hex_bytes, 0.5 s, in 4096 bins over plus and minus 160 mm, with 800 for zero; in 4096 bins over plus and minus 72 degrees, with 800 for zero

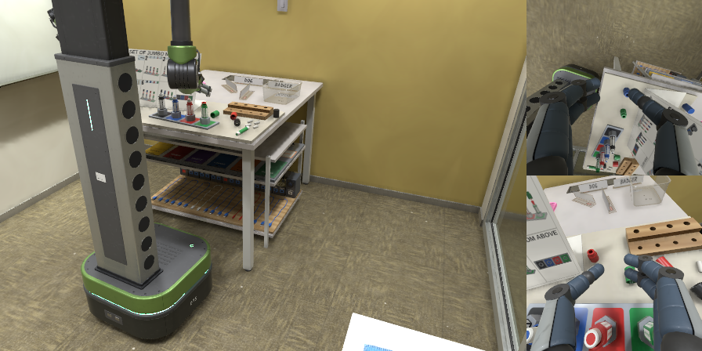R -275 537 1944, 34 52 78, 91 4 -42, 28, tips 0 -23 145, 12 22 147, -12 22 147. L -881 431 2029, 0 100 0, 21 0 98, 39, tips 0 29 146, 12 -27 147, -12 -27 147. Base. Camera 1437, 1 45 89, 100 -2 0

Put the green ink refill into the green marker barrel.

733D297B68115CE809C68800800800800800800800800800800800800800800800AF7800800800800800800800800800800800800
